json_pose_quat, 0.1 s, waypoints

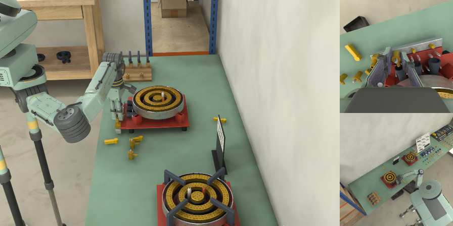R 526 127 53, 1 0 -100, 1 100 0, 23. Base. Camera 1027 -1223 1005, -17 81 -56, 98 19 -1
{"arm": {"position": [0.526, 0.127, 0.053], "rotation": [0.003, 0.005, 1.000, 0.002], "gripper": 0.023}, "base": [0.000, 0.000, 0.000]}

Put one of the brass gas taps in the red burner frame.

{"arm": {"rotation": [-0.001, 0.005, 1.000, 0.000], "gripper": 0.026}, "base": [0.000, -0.001, 0.000]}
